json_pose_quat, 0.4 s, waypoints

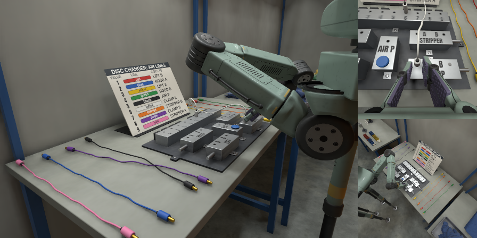R 362 -372 76, 60 -28 -75, -40 -92 3, 24. Base. Camera 438 567 362, 22 -93 -31, -97 -22 -2
{"arm": {"position": [0.362, -0.372, 0.076], "rotation": [0.084, 0.917, -0.185, 0.344], "gripper": 0.024}, "base": [0.000, 0.000, 0.000]}

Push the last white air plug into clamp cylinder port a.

{"arm": {"position": [0.349, -0.365, 0.097], "rotation": [0.084, 0.919, -0.184, 0.338]}}
